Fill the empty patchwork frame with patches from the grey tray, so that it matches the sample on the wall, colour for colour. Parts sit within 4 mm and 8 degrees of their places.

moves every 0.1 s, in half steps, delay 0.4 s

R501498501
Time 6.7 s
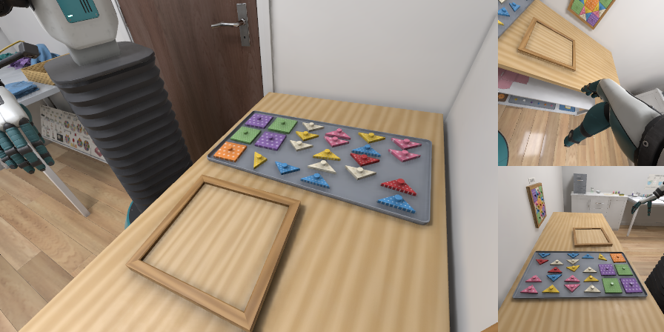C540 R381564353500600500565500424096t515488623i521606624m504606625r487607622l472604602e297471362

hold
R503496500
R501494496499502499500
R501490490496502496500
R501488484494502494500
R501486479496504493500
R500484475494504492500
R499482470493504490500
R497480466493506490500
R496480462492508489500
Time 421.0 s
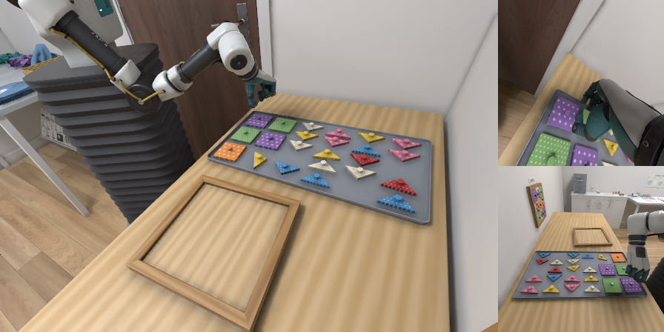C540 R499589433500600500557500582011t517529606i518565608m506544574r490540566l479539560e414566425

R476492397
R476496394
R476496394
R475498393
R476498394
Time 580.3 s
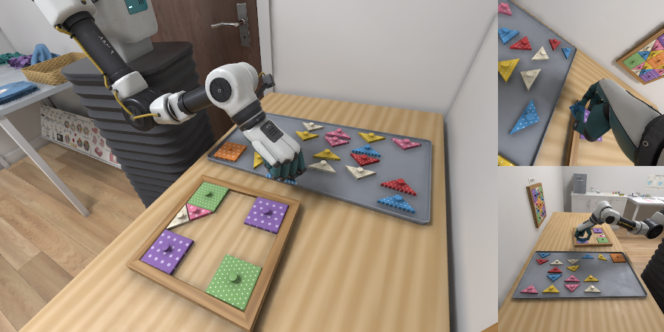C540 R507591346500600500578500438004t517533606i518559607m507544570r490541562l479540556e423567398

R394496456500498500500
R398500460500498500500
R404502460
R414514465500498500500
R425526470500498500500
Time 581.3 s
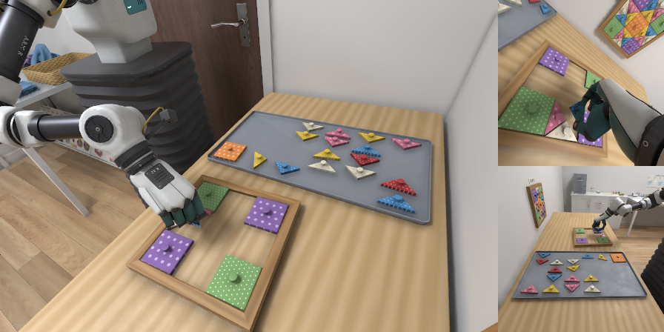C540 R458595325500600499581500441004t517533606i518559607m507544570r490541562l479540556e360542357

hold
hold
hold
hold
R503498503
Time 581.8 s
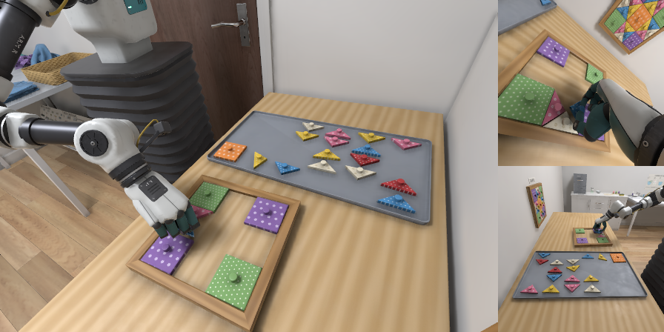C540 R455600324500600499581500441004t517533606i518559607m507544570r490541562l479540556e357539356

hold
R503498503
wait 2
R500500503500498500500
R499504504
R497510503
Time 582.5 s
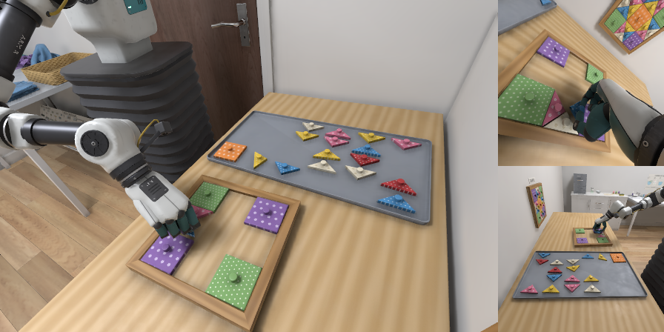C540 R455600324500600499581500441004t517533606i518559607m507544570r490541562l479540556e357540357

R499514501
R499512501
R497508503
R494504503
R494502503
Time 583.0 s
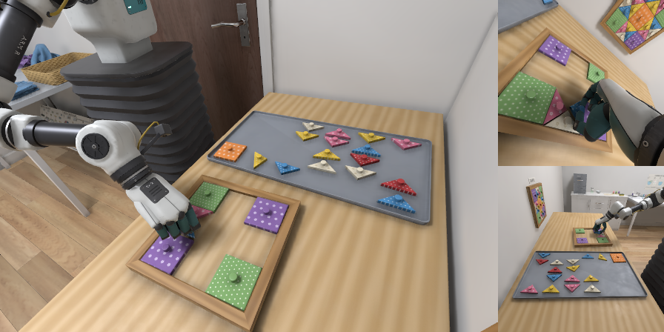C540 R455602324500600500581500441004t517533606i518559607m507544570r490541562l479540556e357541358

hold
hold
hold
Ri500499500
Ri500499500
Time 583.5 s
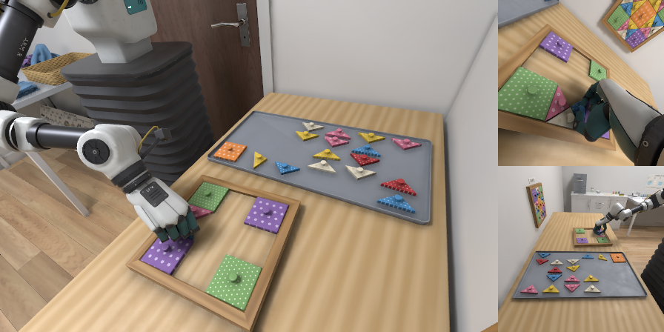C540 R454604324500600500581500441004t517533606i518559607m507544570r490541562l479540556e357542359

Rt500498500i500502500
Rt500495501i500504500
hold
Rt500498500i499504500m500500501r500500501l500500501
Rm500500503r500500502l500500502
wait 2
Rr500499501l500499501
R500486500
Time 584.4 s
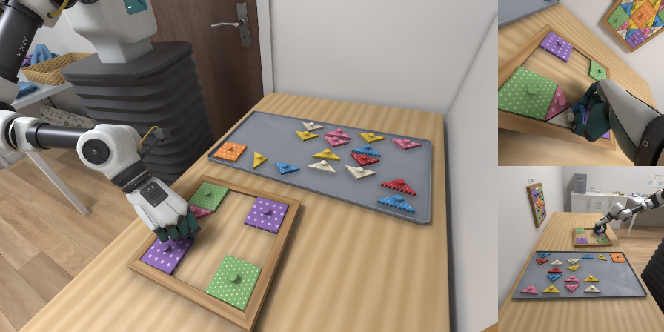C540 R454604324500600500581500441011t517528607i518564608m507544570r490541562l479540556e357542359

R500468500
R510452507500498500500r500500501
R528446517500496500500m500500501l500500501
R548452525500494500500r500500501
R566464535500492500500m500500501
R582478545501490501500r500500501
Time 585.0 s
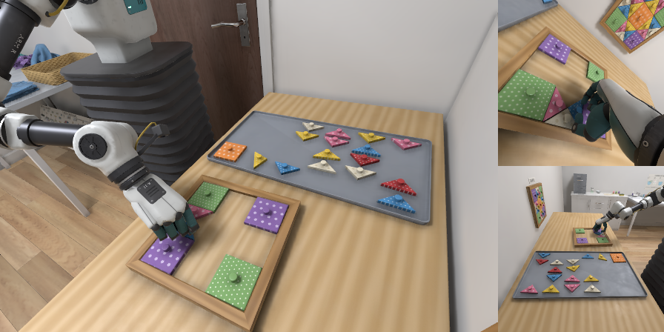C540 R454600324500600499581500442011t517528606i518565608m507544572r490540564l478539558e356538357

R593488551500488500500
R600494552500488500500
R603496555500486500500
R603496555500486500500
R603498555500486500500
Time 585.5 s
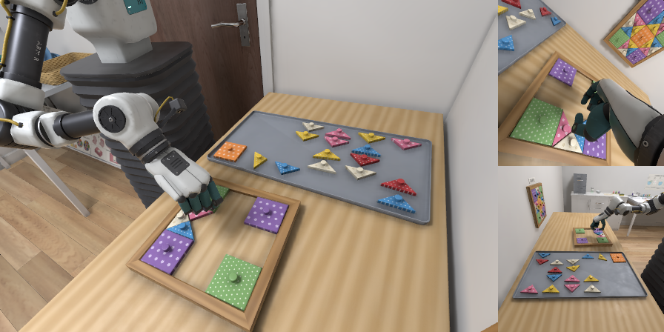C540 R468591332500600500585500447011t517528606i518565608m507544573r490540566l478539559e367551362

R603498555500486500500
R602496557497486500500
R600496555497488500500
R599496554499488499500
R599498554500488500500
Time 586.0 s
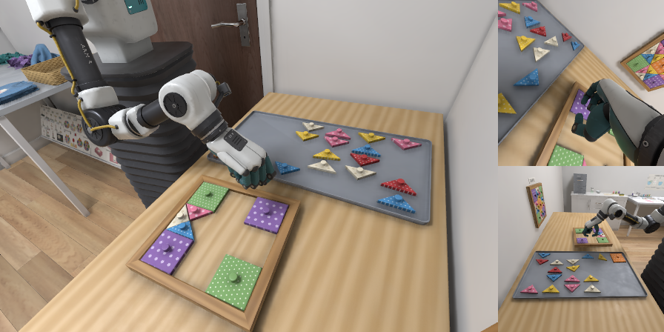C540 R494591345500600501591500457011t517528606i518565608m507544573r490540566l478539559e402569386

R600500555499486499500
R596508554499488499500
R583522547500490497500
R565532537501492499500
R541538524
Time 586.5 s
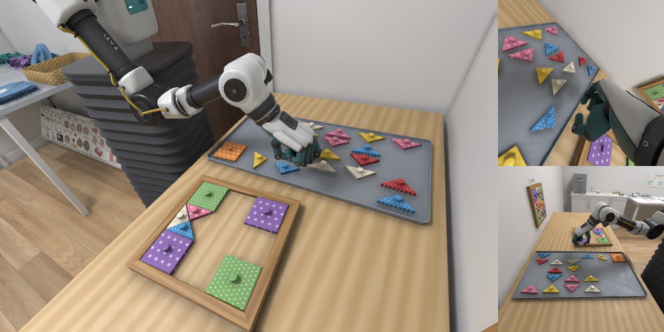C540 R520592358499600500595501468011t517528606i518565608m507544573r490540566l478539559e428565401

R520532511499500499500
R504520504
hold
hold
hold
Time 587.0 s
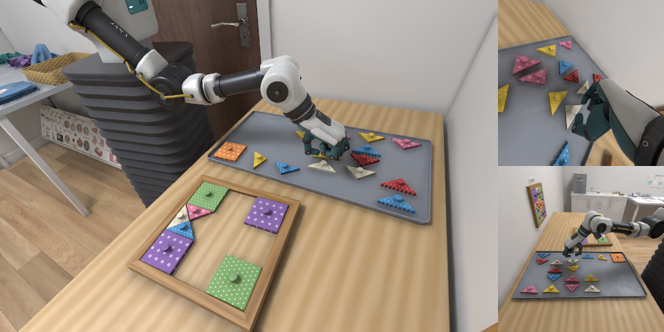C540 R538599368499600500597501475011t517528606i518565608m507544574r490540566l478539559e443557407

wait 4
R496510501
R496522504
R496528504
R500520503
R499512501
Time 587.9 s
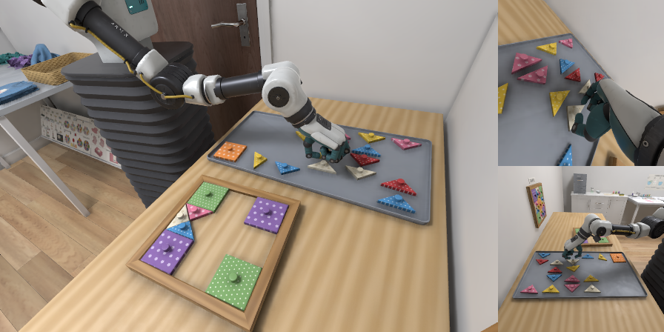C540 R538601368500600500597500475011t517528606i518565608m507544574r490540566l478539559e443557407

hold
hold
Rt500505500i500495500
hold
Ri501495500
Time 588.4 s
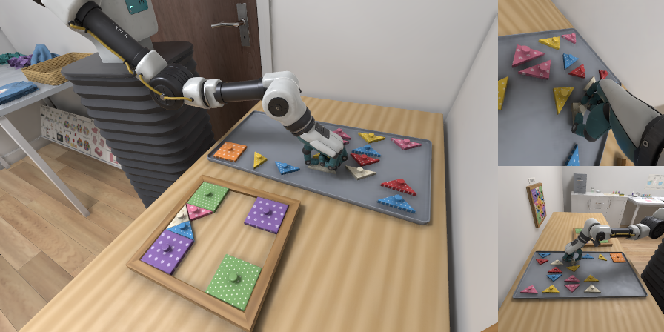C540 R538606368500600500597500475011t517528606i518565608m507544574r490540566l478539559e442557407

Rt500498500i501495500
Ri500499500
Rt500500499m500500499r500500499
R499494501i500500499m500500498r500500497l501500498
R499476501t500502499i500499499m500500497
R497456500r500500497l501501498
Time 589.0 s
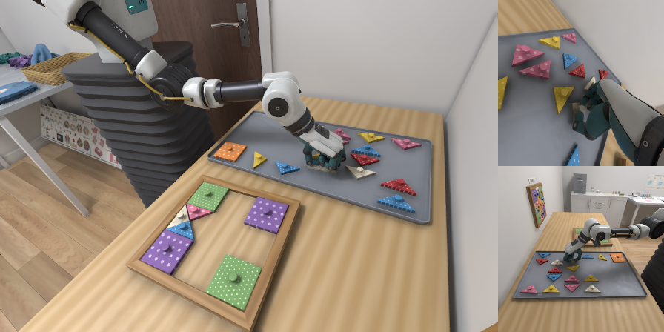C540 R538606368500600500597500475005t517532607i518559608m507544574r490540566l478539559e442557407

R490440493m500500498r500501498l500501498
R476440482i500498500
R453446459
R434458442
R424474432500498500500t500501500
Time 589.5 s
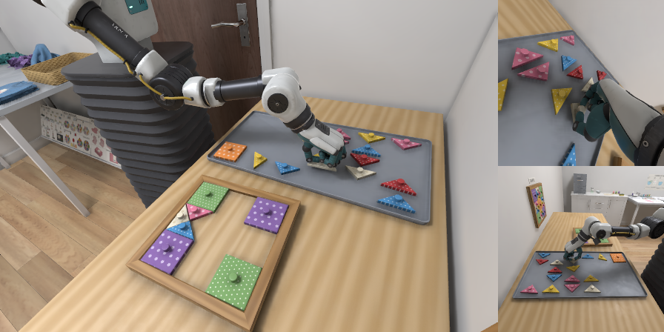C540 R537603368500600500597500475005t517532606i518559607m507544571r490540563l479539557e442557407

R418486426
R418494426
R418496426
R418496426501498501500
R417496425
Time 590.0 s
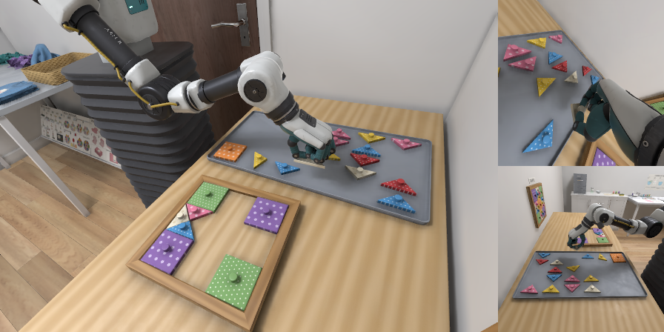C540 R525591356500600499597500475004t517532606i518558608m507544570r490541562l479540556e434561399

R418496426
R418498429
R419496428500498500500
R418496426
R417496425
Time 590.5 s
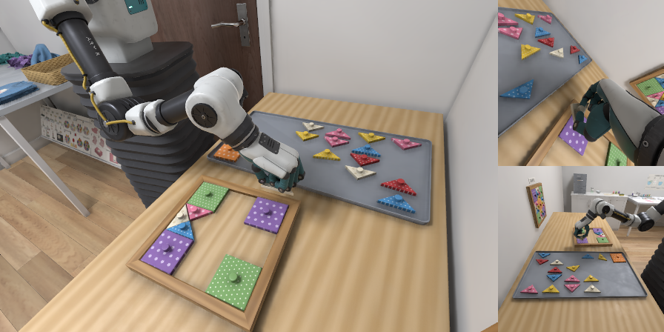C540 R505591337500600500597500476004t517532606i518558608m507544570r490541562l479540556e414563380

R417498428
R418500426
R419506428
R429518438
R443528452500498500500
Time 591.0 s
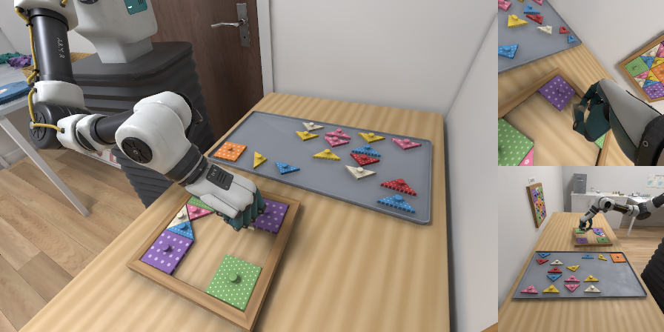C540 R484591318500600500597500477004t517532606i518558608m507544570r490541562l479540556e391554361

R465534470
R482530484
R493518496t500501500i500497499
hold
hold
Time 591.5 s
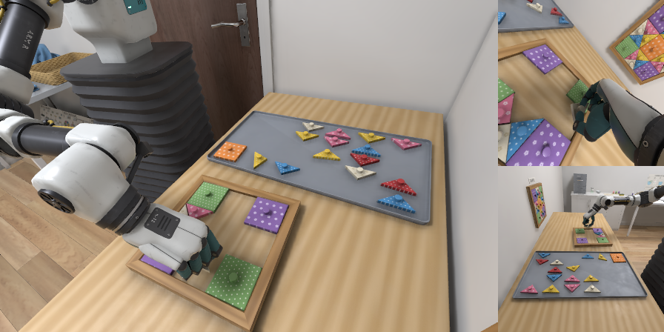C540 R466595301500600500597500478004t517532606i518558608m507544570r490541562l479540556e375539349

hold
R500500503500502500500
R500502506500504500500
R500508506
R500510503
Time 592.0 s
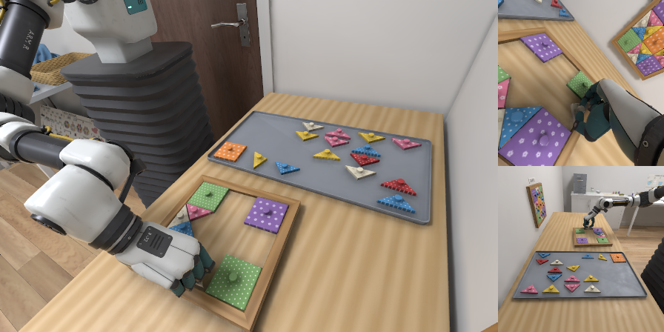C540 R463600299500600500598500478003t517533607i518558608m507544570r490541562l479540556e375540350

R499510501
R497506500
R497504500
hold
R499498501
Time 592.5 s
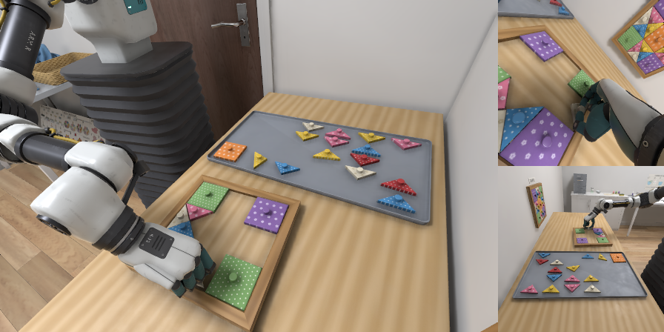C540 R463602299500600500597500476003t517533607i518558608m507544570r490541562l479540556e376541351

hold
hold
Ri500499499
Rt499500500i500499500
Rt500498500i500502500
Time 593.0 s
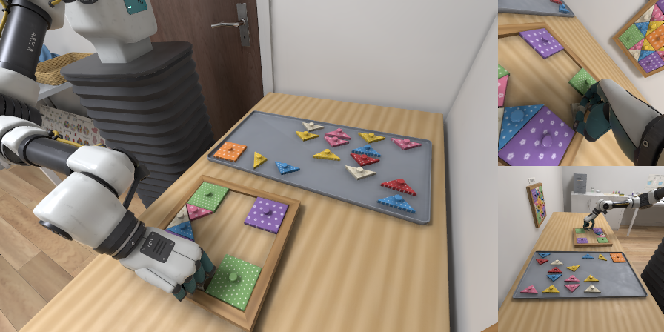C540 R463603299500600500597500476003t517533607i518558608m507544570r490541562l479540556e376542351

Rt500495500i499504500
Rt500495501i499505500
Rt500498500i499505500m500500501r500500501l500500501
Rm500500503r500500502l500500502
Rm500500504l500499503
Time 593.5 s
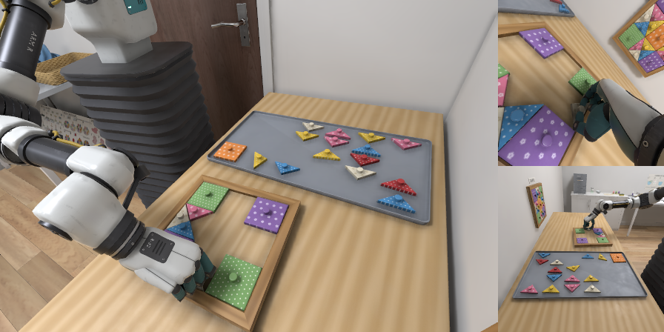C540 R463604299500600500597500476005t517531607i518559608m507544570r490541562l479540556e376542351

Rr500500502
Rm499500502r500500502
R500486503
R500468503r500499501l500500501
R494452494499506499500
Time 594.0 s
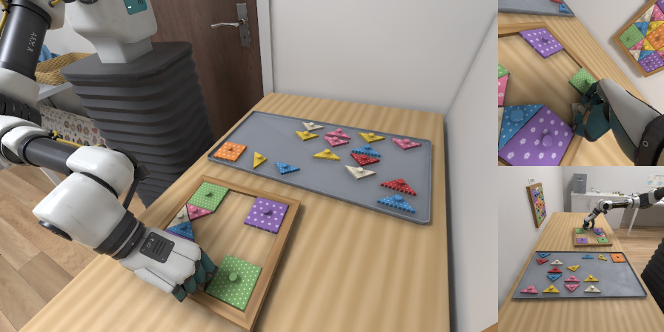C540 R463604299500600500597500476011t517528607i517565608m507544573r490541564l478539559e376542351

R483446480500514500500
R470454465500524500500
R462464453500532500500
R458476446500536500500
R455486443500538500500
R455492443500540500500
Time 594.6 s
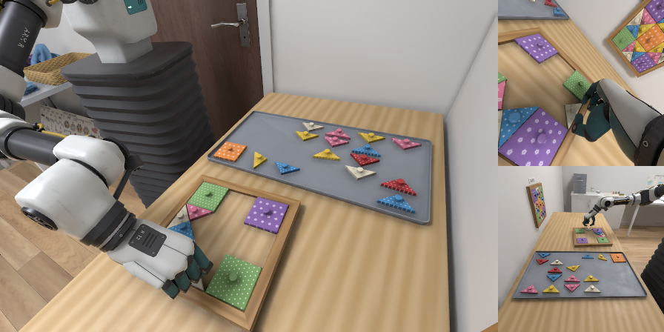C540 R461596297500600500596500472011t517528607i517565608m506544574r490540566l478539560e372536348

R453496445499540501500
R455496446499540501500
R455496446499538501500
R455496446500538500500
R456496448500538500500
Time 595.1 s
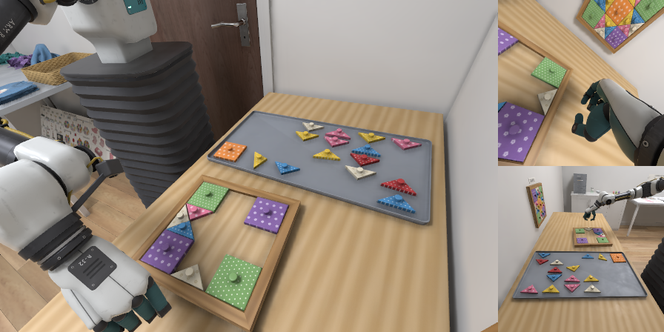C540 R451591283500600501583500444011t517528607i517565608m506544574r490540566l478539560e367525344

R462498453497532500500
R467496462499524501500
R477496475499514501500
hold
hold
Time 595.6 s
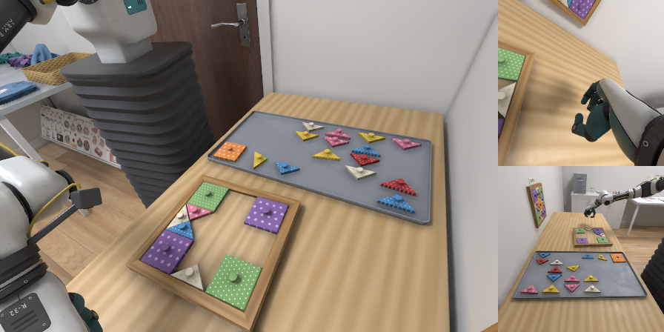C540 R440591269500600501560501420011t517528607i517565608m506544574r490540566l478539560e368525344

hold
hold
hold
hold
R499494504
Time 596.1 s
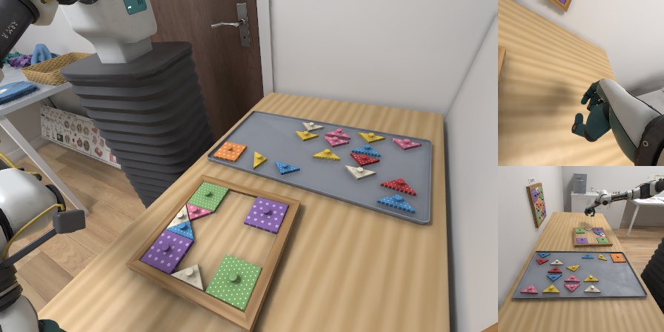C540 R435591263500600500550500413011t517528607i517565608m506544574r490540566l478539560e370527344

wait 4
B500500504
B500500511
R500496503 B500500520
B500500528
B500500537
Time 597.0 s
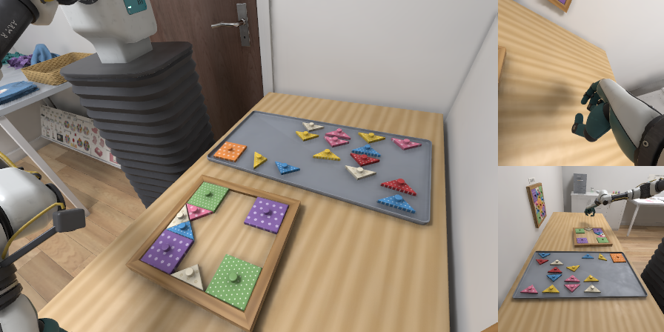C540 R435591263500600500550500413011t517528607i517565608m506544574r490540566l478539560e370527344

B500500545
B500500553
B500500559
B501500565
B501500571
